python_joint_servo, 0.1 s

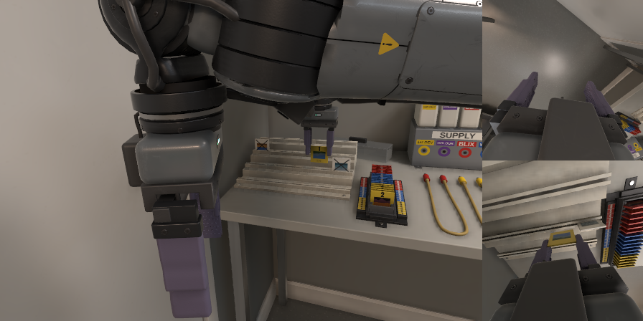R joints 61 73 -111 103 -42 -18 -135, 299 -431 104, 0 0 -100, -93 36 0, 49. L joints 20 -5 1 85 -17 -106 17, 539 199 221, 0 0 -100, 0 -100 0, 94. Torso joints 785. Base. Camera 487 438 397, 4 -94 -34, -100 -2 -6
right.servo_j([1.063, 1.271, -1.946, 1.793, -0.737, -0.311, -2.364])
right.gripper.move(0.049)
left.servo_j([0.352, -0.080, 0.018, 1.492, -0.291, -1.856, 0.290])
left.gripper.move(0.094)
torso.move(0.785)
base.move(0.000, 0.000, 0.000)

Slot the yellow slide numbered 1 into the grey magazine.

right.servo_j([1.087, 1.306, -1.923, 1.936, -0.814, -0.382, -2.278])
right.gripper.move(0.047)
